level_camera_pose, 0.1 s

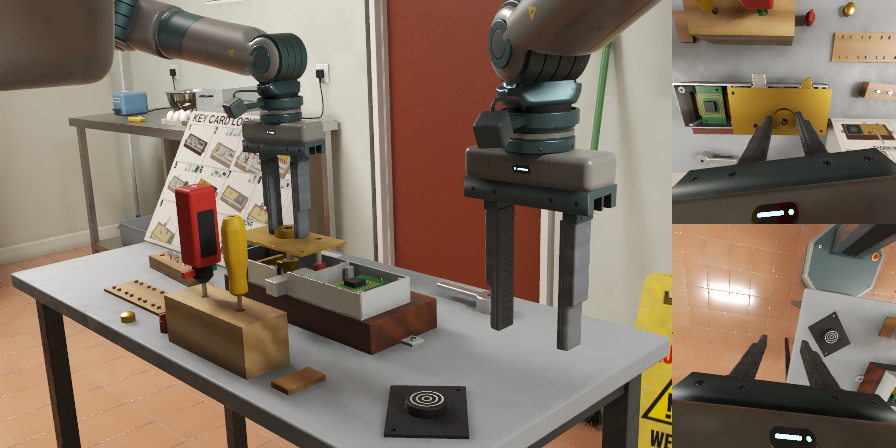R 173 274 683, 0 100 1, -67 -1 74, 62. L -88 291 1169, 0 100 0, -78 0 62, 43. Base. Camera 417, -1 24 97, 100 5 0
R543569421500600501433499574062 L478573542500600500422500562043 B500500500

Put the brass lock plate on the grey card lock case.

L478576542500600500422500562034
